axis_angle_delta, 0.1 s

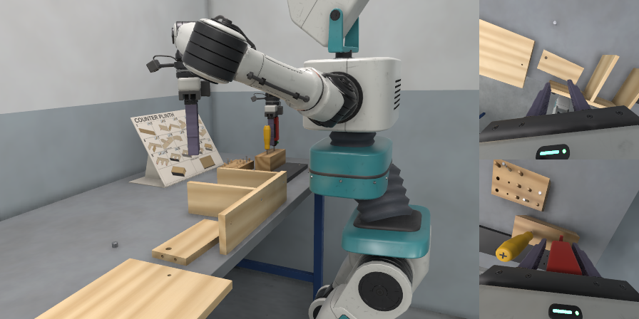R 493 -573 113, 0 0 -100, 17 -99 0, 66. L 359 290 248, 0 0 -100, 49 -87 0, 44. Base. Camera -149 1071 420, 43 -88 -21, -90 -44 -3

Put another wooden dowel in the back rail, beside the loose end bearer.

right position: 0.0 0.0 1.8
left position: 0.0 0.0 0.0
base: 0.0 0.0 0.0
